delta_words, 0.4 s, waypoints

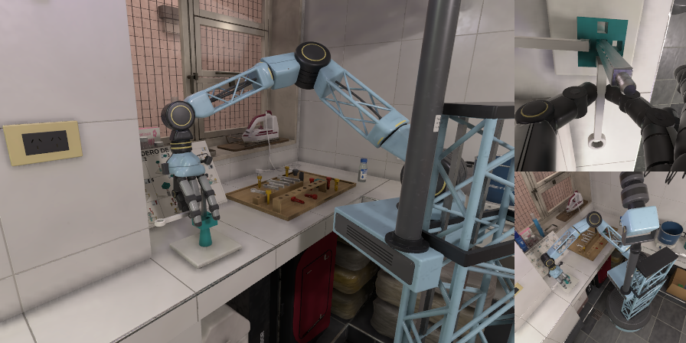R -203 353 822, 7 99 -8, 69 -11 -71, 4, tips 0 -15 175, 30 95 176, 0 13 178, -30 95 176. Base. Camera 503, 0 27 96, 100 -1 0

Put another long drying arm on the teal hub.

R right 1 down 20 tipaway 0 close 4t500519491i500500500m500470484r500501500 B500500500
